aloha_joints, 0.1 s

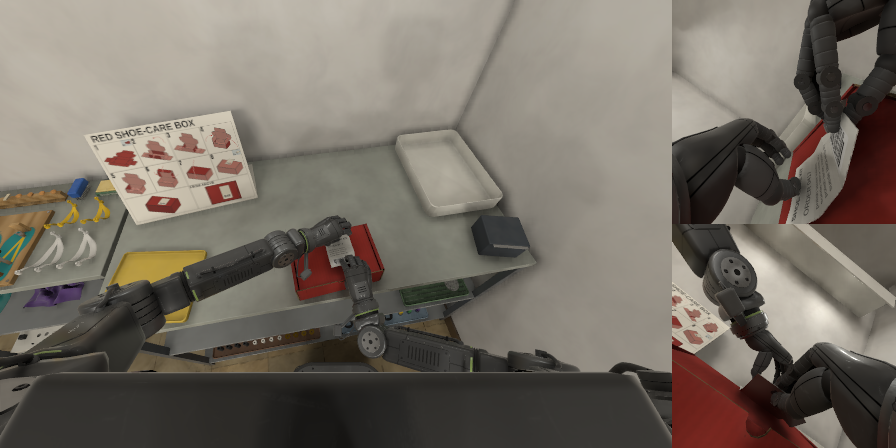R joints 9 29 -77 94 84 63 -57, 404 -22 110, 84 27 -47, 46 8 88, 0, tips 13 33 104, 19 41 105, 3 43 103, -11 40 101, -23 40 91. L joints 32 33 -71 91 47 -6 -17, 490 -16 103, 42 -39 -82, -31 79 -53, 25, tips 12 -23 104, 18 -61 105, 3 -60 105, -10 -61 102, -23 -63 92. Torso joints 855. Base. Head 0 56. Camera 122 1 713, 56 0 -83, 0 -100 0
[0.565, 0.570, -1.231, 1.590, 0.815, -0.101, -0.298, 0.31, 0.012, -0.023, 0.104, 0.018, -0.061, 0.105, 0.003, -0.060, 0.105, -0.010, -0.061, 0.102, -0.023, -0.063, 0.092, 0.165, 0.509, -1.336, 1.647, 1.463, 1.096, -0.994, 0.00, 0.013, 0.033, 0.104, 0.019, 0.041, 0.105, 0.003, 0.043, 0.103, -0.011, 0.040, 0.101, -0.023, 0.040, 0.091, 0.855, 0.000, 0.000, 0.000, -0.001, 0.977]

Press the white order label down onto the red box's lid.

[0.575, 0.567, -1.249, 1.574, 0.823, -0.086, -0.298, 0.44, 0.013, -0.012, 0.106, 0.018, -0.060, 0.105, 0.003, -0.061, 0.105, -0.010, -0.061, 0.102, -0.023, -0.063, 0.092, 0.167, 0.510, -1.334, 1.654, 1.469, 1.092, -1.000, 0.00, 0.013, 0.034, 0.104, 0.019, 0.042, 0.105, 0.003, 0.043, 0.104, -0.010, 0.040, 0.101, -0.023, 0.040, 0.091, 0.855, 0.000, 0.000, 0.000, 0.002, 0.976]
